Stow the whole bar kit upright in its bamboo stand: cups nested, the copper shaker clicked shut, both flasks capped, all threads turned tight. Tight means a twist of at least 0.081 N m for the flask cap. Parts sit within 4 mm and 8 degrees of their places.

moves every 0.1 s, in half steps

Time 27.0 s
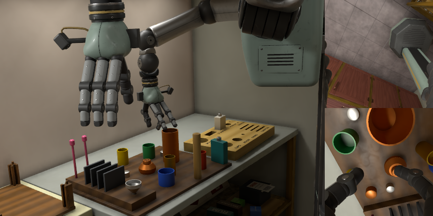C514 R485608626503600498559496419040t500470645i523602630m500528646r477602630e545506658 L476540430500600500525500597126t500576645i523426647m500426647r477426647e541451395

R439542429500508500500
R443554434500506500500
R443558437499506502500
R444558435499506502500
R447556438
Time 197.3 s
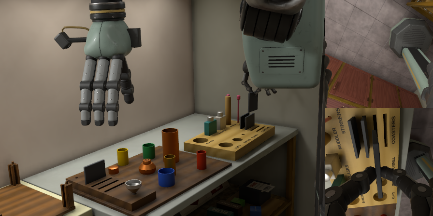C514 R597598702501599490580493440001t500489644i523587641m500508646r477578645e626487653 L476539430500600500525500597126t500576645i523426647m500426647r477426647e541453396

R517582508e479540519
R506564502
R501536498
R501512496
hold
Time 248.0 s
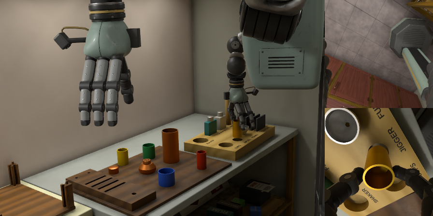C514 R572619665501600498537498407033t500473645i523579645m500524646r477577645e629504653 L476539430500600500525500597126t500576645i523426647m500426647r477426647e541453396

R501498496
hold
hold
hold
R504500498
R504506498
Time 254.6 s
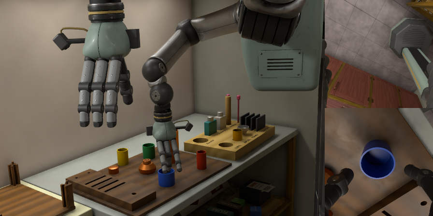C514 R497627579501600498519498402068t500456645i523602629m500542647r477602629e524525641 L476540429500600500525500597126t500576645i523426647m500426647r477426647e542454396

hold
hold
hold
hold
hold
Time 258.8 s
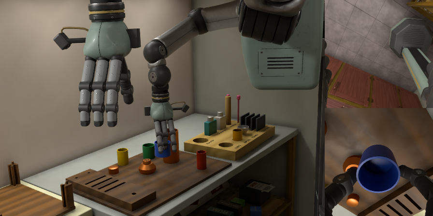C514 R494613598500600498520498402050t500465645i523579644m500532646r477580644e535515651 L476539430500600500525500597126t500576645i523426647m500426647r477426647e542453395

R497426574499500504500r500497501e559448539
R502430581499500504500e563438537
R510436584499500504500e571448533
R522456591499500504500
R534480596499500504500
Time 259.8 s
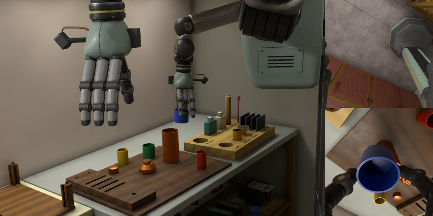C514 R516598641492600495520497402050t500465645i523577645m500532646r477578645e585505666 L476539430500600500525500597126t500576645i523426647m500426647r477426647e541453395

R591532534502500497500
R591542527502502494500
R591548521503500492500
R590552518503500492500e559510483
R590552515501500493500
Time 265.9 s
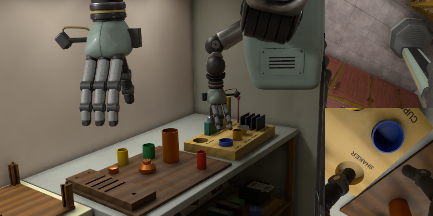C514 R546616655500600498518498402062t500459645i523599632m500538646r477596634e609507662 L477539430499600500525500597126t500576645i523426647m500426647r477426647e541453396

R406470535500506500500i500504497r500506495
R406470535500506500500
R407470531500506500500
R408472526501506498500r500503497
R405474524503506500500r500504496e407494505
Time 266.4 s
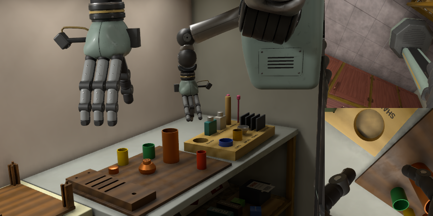C514 R520609664501600497512497401061t500459645i523603629m500538646r477599633e586508666 L476539430499600500525500597126t500576645i523426647m500426647r477426647e542453396

R402478517502506501500r500504496e403492500
R401480508500506500500r500504496e402490491
R401484493500506500500r500504496e403498484
R406486477502506501500r500504496e407498482
R422488451500506500500
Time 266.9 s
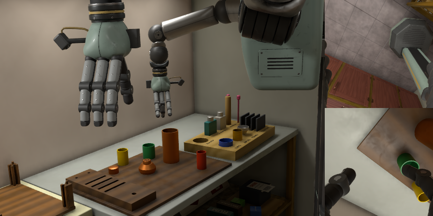C514 R492604665501600497506497400061t500459645i523603629m500538646r477599633e560507663 L476539430500600500525500597126t500576645i523426647m500426647r477426647e542453396

R435492431500506500500e429494477
R457520425e443500478
R474548430500504503500r500504496e454514484
R487572449
R494582469
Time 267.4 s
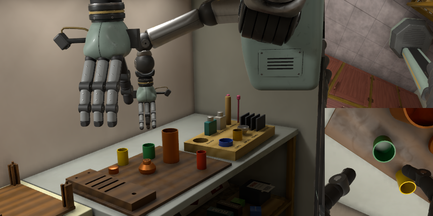C514 R480613647501600498502498400061t500459645i523603629m500538646r477598633e546509658 L476539430500600500525500597126t500576645i523426647m500426647r477426647e542453396

R498570483500500500500
R499548489r500504496
R499524494
hold
hold
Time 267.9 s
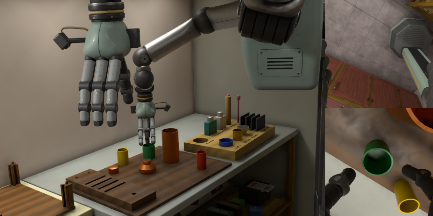C514 R480625644501600498502498400061t500459645i523603629m500538646r477598633e542515656 L476539430500600500525500597126t500576645i523426647m500426647r477426647e542453396

R504498501r500504496
Rr500506494
hold
hold
Rr500504496
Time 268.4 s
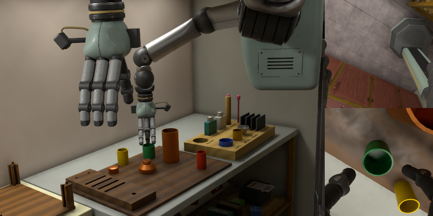C514 R480625645501600498502498400061t500459645i523603629m500538646r477599632e542515656 L476539430500600500525500597126t500576645i523426647m500426647r477426647e542453396

hold
hold
R503514502
R503530502
R503534500r500504496
R501526498
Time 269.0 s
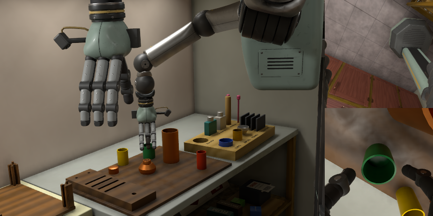C514 R480631645501600498502498400061t500459645i523603629m500538646r477598633e541518655 L476539430500600500525500597126t500576645i523426647m500426647r477426647e542453396

R503514500
R503504500r500504496
hold
hold
Rt500502500m500498500
Rt500505500m500495500
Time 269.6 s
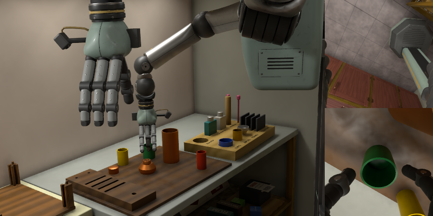C514 R480632645501600498502498400061t500459645i523603629m500538646r477598633e541519654 L476539430500600500525500597126t500576645i523426647m500426647r477426647e542453396

Rt500508500m500491500
Rt500511500m500490500
Rt500503500m500496500r500504496
Rr500505496
Rt500502499m500495499r500504496
Rt500508499i500497502m500488498r500502499
Rt500512498i500493506m500483496r500497503
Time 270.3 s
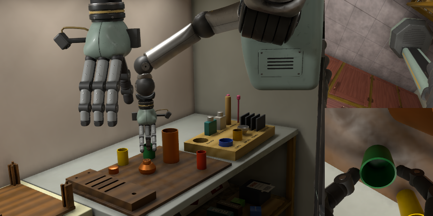C514 R480632645501600498502498400045t500467645i523602630m500529646r477599632e541519654 L476539430500600500525500597126t500576645i523426647m500426647r477426647e542453396

Rr500494505
Rt500512498i500494505m500483496r500494505
Ri500494505r500494505
Ri500493505r500495504
Ri500493505
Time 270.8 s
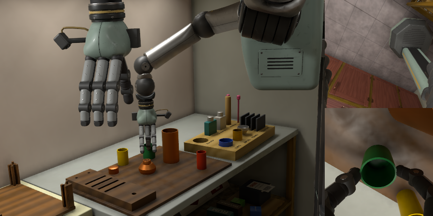C514 R480632645501600498502498400043t500468645i523593637m500529646r477592638e541519654 L476539430500600500525500597126t500576645i523426647m500426647r477426647e542453396

hold
R503494500
R503478502
R502456507
R503430515
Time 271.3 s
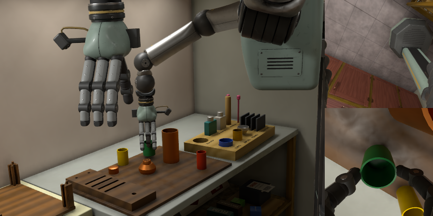C514 R480627646501600498502498400043t500468645i523588641m500529647r477588641e542516656 L476539430500600500525500597126t500576645i523426647m500426647r477426647e542453396

R508410522e522452515
R512402530
R517406539
R531436560
R547468579
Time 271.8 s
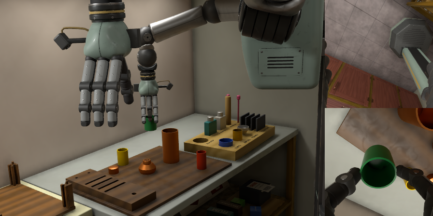C514 R484605656500600498502498400043t500468645i523588641m500529647r477588641e552506661 L476540430500600500525500597126t500576645i523426647m500426647r477426647e542453395

R571492572
R590502551
R603506525502500501500
R607506501
R605508484
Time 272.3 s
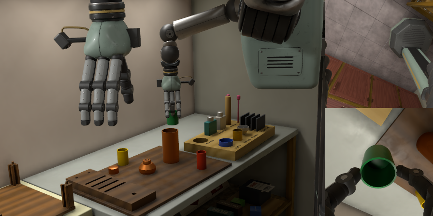C514 R508605667500600498502498400043t500468645i523588641m500529647r477588641e576506666 L476539430500600500525500597126t500576645i523426647m500426647r477426647e542453395

R604510475
R606514469
R603514467
R600516464
R601518460e588508476
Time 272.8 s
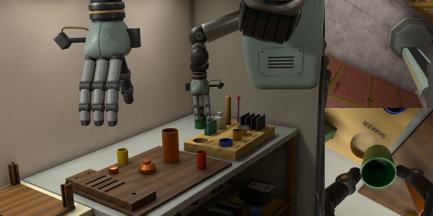C514 R536609659500600498502498400043t500468645i523588641m500529647r477588641e603507663 L476539430500600500525500597126t500576645i523426647m500426647r477426647e541453396

R598520460e586508472
R587520464e578508470
R566524471
R542526482
R519516492
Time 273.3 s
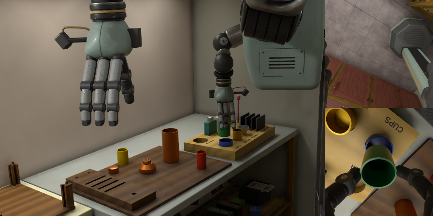C514 R557615651500600498502498400043t500468645i523588641m500529647r477588641e621509657 L476539430500600500525500597126t500576645i523426647m500426647r477426647e541453396

hold
R501500498
hold
hold
R504502498
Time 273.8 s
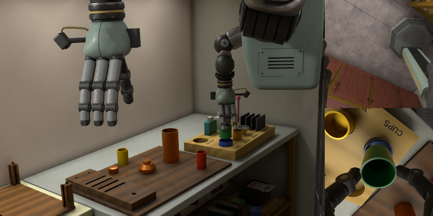C514 R557616650500600498502498400043t500468645i523588641m500529647r477588641e621508657 L476539430500600500525500597126t500576645i523426647m500426647r477426647e541453396

R504508498
R501510498
R501508498
R502510497
R504510498
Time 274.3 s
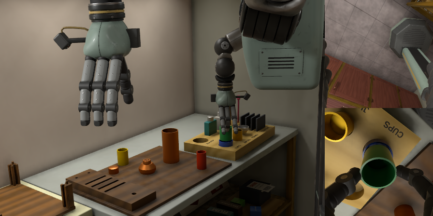C514 R558619650500600498502498400043t500468645i523588641m500529647r477588641e620508657 L476539430500600500525500597126t500576645i523426647m500426647r477426647e541453396

R503508500
R503508500
R501510498
R501510498
R500510500
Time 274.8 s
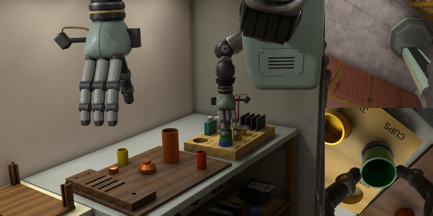C514 R558622650500600498502498400043t500468645i523588641m500529647r477588641e618508658 L476539430500600500525500597126t500576645i523426647m500426647r477426647e541453396

R500510500
R501508498
R504508498
R503510500
R503510500
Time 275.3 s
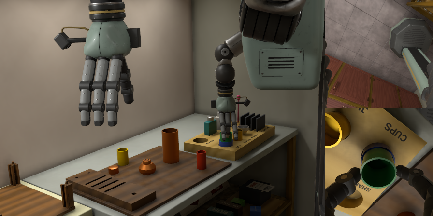C514 R558625650500600498502498400043t500468645i523588641m500529647r477588641e616509659 L476539430500600500525500597126t500576645i523426647m500426647r477426647e541453396

R501508498
R501508498
R501510498
R501510498
R501510498
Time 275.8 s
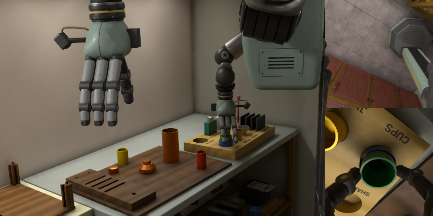C514 R558628650500600498502498400043t500468645i523588641m500529647r477588641e614509660 L476539430500600500525500597126t500576645i523426647m500426647r477426647e541453396

R500510500
R503508500
R503508500
hold
R503498500
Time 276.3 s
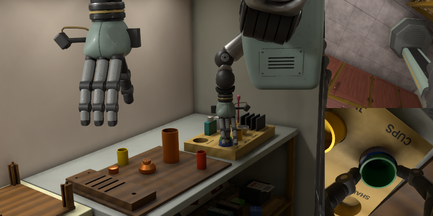C514 R558630650500600498502498400043t500468645i523588641m500529646r477588641e613509660 L476539430500600500525500597126t500576645i523426647m500426647r477426647e541453396

hold
hold
hold
hold
hold
Rt500508498i500501500m500488497r500501500
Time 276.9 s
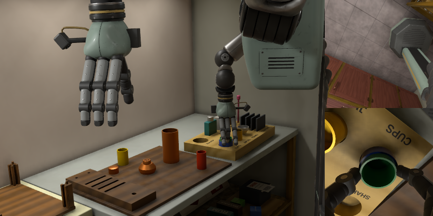C514 R558630650500600498502498400043t500468645i523588641m500529646r477588641e613509660 L476539430500600500525500597126t500576645i523426647m500426647r477426647e541453396

R501500498500502500500t500502499m500496499
Rt500499500m500501500
hold
Rt500499500m500501500r500498501
Rt500499500i500501500
R501496498t500496500m500503500r500498502
R501490498t500495500i500506496m500506500r500505497e498490503
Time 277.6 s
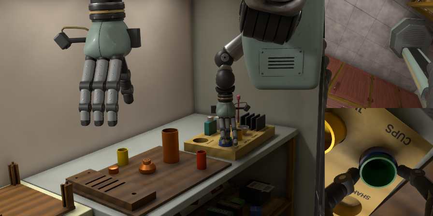C514 R558630650500600498501498400048t500466645i523587641m500531647r477587641e613509660 L476539430500600500525500597126t500576645i523426647m500426647r477426647e541453396

R500476500t500496500i500509494m500505500r500511492e507490498
R493462502500498500500t500498500i500512491m500503500r500509493
R465448508i500509493r500508493
R439440513i500507494r500508494
R416446515500502500500
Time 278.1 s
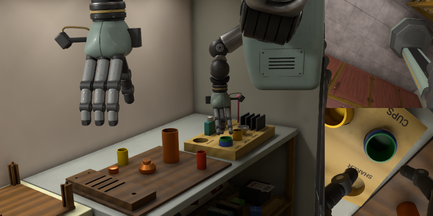C514 R550619652500600498502498400056t500462645i523599632m500536647r477598633e612507661 L476539430499600500525500597126t500576645i523426647m500426647r477426647e541453396

R403454520501504498500i500503497
R400456520501506498500i500503497
R401458518
R401464516500504500500i500504496e408496513
R399472514500506500500e400490510
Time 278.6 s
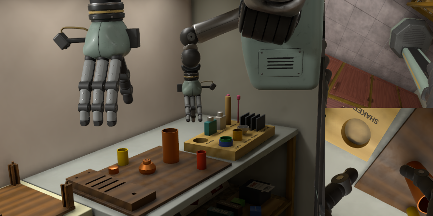C514 R522608657501600498498498400056t500462645i523600632m500536647r477602630e589508666 L476539430500600500525500597126t500576645i523426647m500426647r477426647e541453396

R395484513500506500500e396488499
R392492511500504500500
R394498505500506500500
R393502499502506501500
R395506491502504501500
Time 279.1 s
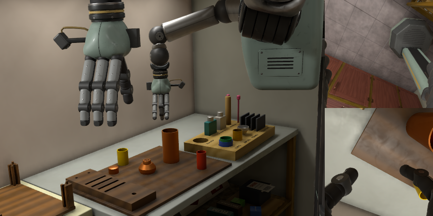C514 R492606660501600497492497400056t500462645i523600632m500536647r477602630e560507663 L476539430500600500525500597126t500576645i523426647m500426647r477426647e542453396

R400514482502504501500
R402524468500506500500
R408530455500506500500
R422532438500504503500
R434534425500504503500e430522450
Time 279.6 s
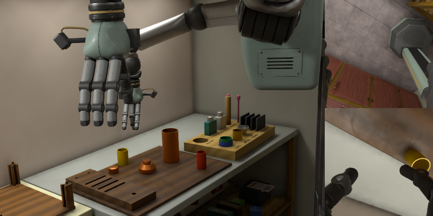C514 R466613650501600497488497401056t500462645i523600632m500536647r477602630e533512651 L476540430500600500525500597126t500576645i523426647m500426647r477426647e542453396

R449536419502504501500e436522449
R461536418e449524452
R475534434500502500500
R485526458
R496516479
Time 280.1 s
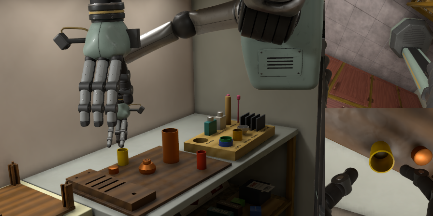C514 R455623631501600498485498401056t500462645i523600632m500536647r477602630e521518639 L476540430500600500525500597126t500576645i523426647m500426647r477426647e542453395

hold
hold
hold
hold
hold
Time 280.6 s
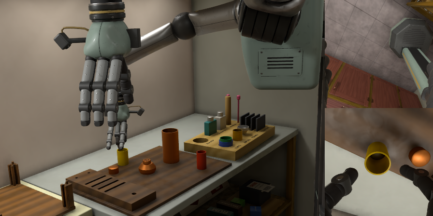C514 R455623630501600498485498401056t500462645i523600632m500536647r477602630e521518639 L476539430500600500525500597126t500576645i523426647m500426647r477426647e542453395

R502514501500500503500
R502530501
R503534502
R502526501
R503514500
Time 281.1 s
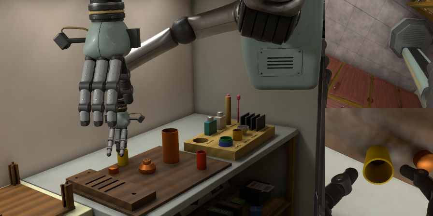C514 R455631631500600498486498401056t500462645i523600632m500536647r477602630e520522638 L476539430500600500525500597126t500576645i523426647m500426647r477426647e542453395

R503504500
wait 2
Rt500502500i500503497m500498500
Rt500505500m500495500
Rt500509500m500491500
Rt500511500i500503497m500489500
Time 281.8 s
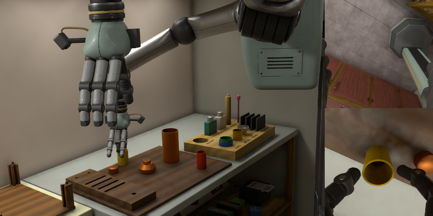C514 R455631631500600498485498401045t500467645i523599632m500530647r477602630e520522638 L476539430500600500525500597126t500576645i523426647m500426647r477426647e542453395

Rt500503499i500503498m500495499
Rt500501500i500503497m500499500
Rt500503499m500495499
Rt500508498i500498501m500489497r500497503
Rt500512497i500494505m500483495r500494505
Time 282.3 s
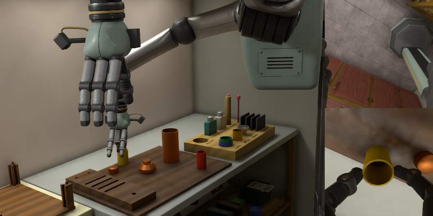C514 R455631631500600498485498401037t500471645i523600631m500526646r477601631e520522638 L476539430500600500525500597126t500576645i523426647m500426647r477426647e542453395

Rr500494505
Ri500494505r500494505
Ri500494505r500494505
Ri500493505r500493505
Ri500493504
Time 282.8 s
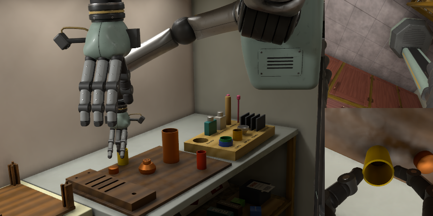C514 R455631631500600498485498401036t500471644i523591638m500525646r477591638e520522638 L476539430500600500525500597126t500576645i523426647m500426647r477426647e542453395

hold
R503496502i500494503r500496502
R505480509i500493504r500496503
R511464522i500493504r500495503
R521454545i500493503
R533452567r500500499
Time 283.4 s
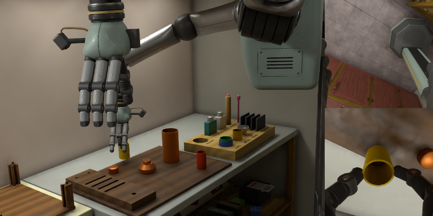C514 R457624636500600498485498401036t500471644i523580644m500525646r477584643e524519642 L476540430500600500525500597126t500576645i523426647m500426647r477426647e542453395

R545452579r500500499
R555454579500502500500r500498501
R566456571r500495503e561466546
R577456561
R588458544
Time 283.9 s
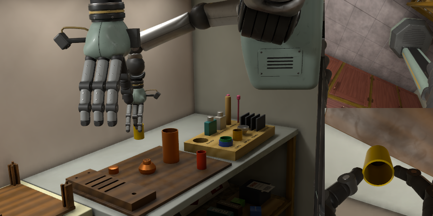C514 R473612656499600498485498401036t500471644i523577645m500525646r477581644e541510655 L476539430500600500525500597126t500576645i523426647m500426647r477426647e542453395

R596460530
R600472518
R605482509
R607492501
R608496496
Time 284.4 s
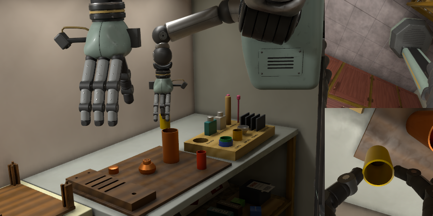C514 R500606660499600498485498401036t500471644i523577645m500525646r477580645e569507665 L476539430500600500525500597126t500576645i523426647m500426647r477426647e542453395

R607500491
R606502485
R606504482
R605506481
R605508481
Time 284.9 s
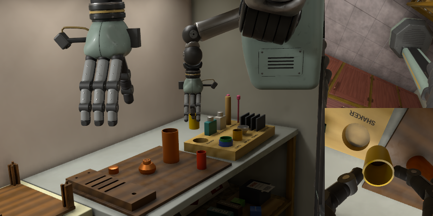C514 R529607657499600498485498401036t500471644i523577645m500525646r477580645e597507665 L476539430500600500525500597126t500576645i523426647m500426647r477426647e542453396

R604510478500500500500e596504472
R600510477
R593512479
R574520484
R546522488
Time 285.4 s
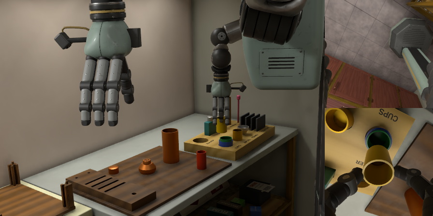C514 R555610651499600498484498401036t500471644i523577645m500525646r477580645e621507657 L476539430500600500525500597126t500576645i523426647m500426647r477426647e541453396

R521514496
R507504498
hold
hold
hold
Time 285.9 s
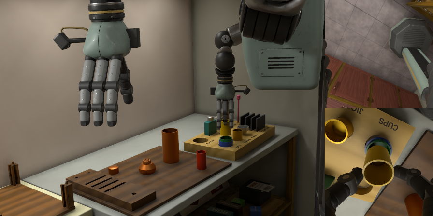C514 R557612651499600498485498401036t500471644i523577645m500525646r477580645e623507656 L476539430500600500525500597126t500576645i523426647m500426647r477426647e541453396

hold
hold
hold
hold
R501502498
